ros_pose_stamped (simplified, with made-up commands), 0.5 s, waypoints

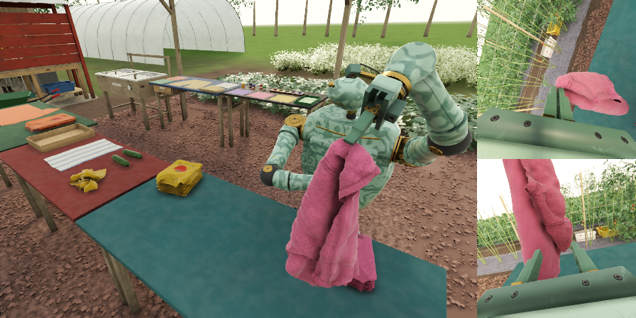R 551 82 260, 100 4 -4, 4 -100 0, 56. L 671 126 579, 76 -24 -61, -64 -10 -76, 2. Base. Camera 1168 218 786, -70 -53 -48, -59 81 -2
right_pose: {position: {x: 0.5505, y: 0.0821, z: 0.2595}, orientation: {x: -0.721, y: -0.017, z: -0.692, w: 0.014}}
right_gripper: {position: 0.0564}
left_pose: {position: {x: 0.6712, y: 0.1259, z: 0.5787}, orientation: {x: -0.629, y: 0.639, z: -0.394, w: 0.205}}
left_gripper: {position: 0.0023}
base: {forward: 0.0000, left: 0.0000, turn_left: 0.000}

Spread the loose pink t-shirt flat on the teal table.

right_pose: {position: {x: 0.5825, y: 0.0758, z: 0.2548}, orientation: {x: -0.709, y: -0.006, z: -0.705, w: 0.003}}
right_gripper: {position: 0.0524}
left_pose: {position: {x: 0.6712, y: 0.1258, z: 0.5789}, orientation: {x: -0.628, y: 0.639, z: -0.394, w: 0.206}}
left_gripper: {position: 0.0000}
base: {forward: 0.0001, left: 0.0001, turn_left: 0.000}
